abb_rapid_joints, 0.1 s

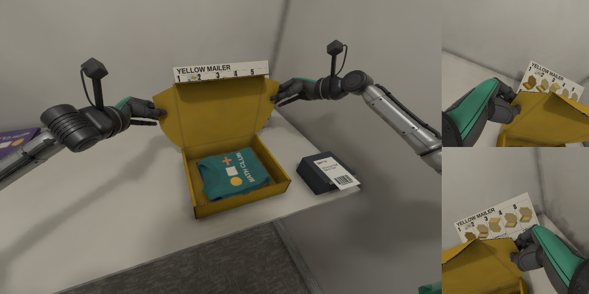R joints 53 58 -30 89 88 -48 47, 645 -273 225, 21 81 -55, 96 -28 -4, 0, tips 15 43 122, 21 55 125, 5 59 125, -13 62 121, -28 55 109. L joints 54 53 -46 121 30 -52 117, 584 88 228, 42 -79 -45, -87 -49 4, 0, tips 16 -43 122, 20 -55 125, 5 -58 125, -12 -61 122, -28 -55 109. Torso joints 222. Base. Head -9 34. Camera 153 -13 477, 72 -12 -68, -15 -99 2
T_ROB_R: MoveAbsJ [53.1,58.5,-29.8,88.9,87.9,-48.3,47.3], vmax, fine, tool0;
T_ROB_R: g_MoveTo 0.0;
T_ROB_R: Set_thumb [15.1,42.6,122.2];
T_ROB_R: Set_index [21.2,54.5,124.6];
T_ROB_R: Set_middle [4.7,58.8,125.2];
T_ROB_R: Set_ring [-12.8,61.9,121.4];
T_ROB_R: Set_little [-28.0,55.1,109.0];
T_ROB_L: MoveAbsJ [54.3,52.6,-46.0,121.3,30.1,-52.4,117.4], vmax, fine, tool0;
T_ROB_L: g_MoveTo 0.0;
T_ROB_L: Set_thumb [16.3,-43.3,122.0];
T_ROB_L: Set_index [20.3,-55.2,124.5];
T_ROB_L: Set_middle [4.6,-58.1,125.0];
T_ROB_L: Set_ring [-12.3,-61.5,122.4];
T_ROB_L: Set_little [-27.6,-55.0,109.5];
Set_torso [221.9];
Set_base [0.0,0.0,0.0];
Set_head [-8.5,34.4];

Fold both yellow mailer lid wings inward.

T_ROB_R: MoveAbsJ [52.6,59.1,-29.9,90.0,86.7,-47.4,49.3], vmax, fine, tool0;
T_ROB_R: g_MoveTo 0.6;
T_ROB_R: Set_thumb [17.0,57.2,116.1];
T_ROB_R: Set_index [20.5,45.7,121.3];
T_ROB_R: Set_middle [4.8,51.9,122.1];
T_ROB_R: Set_ring [-12.7,59.1,120.4];
T_ROB_L: MoveAbsJ [54.0,51.9,-46.0,121.8,28.4,-53.9,118.8], vmax, fine, tool0;
T_ROB_L: Set_thumb [18.2,-57.3,115.8];
T_ROB_L: Set_index [19.9,-45.4,120.4];
T_ROB_L: Set_middle [4.8,-52.6,122.9];
T_ROB_L: Set_ring [-12.8,-57.5,120.6];
T_ROB_L: Set_little [-27.4,-55.4,109.5];
Set_base [-0.2,-0.1,0.0];
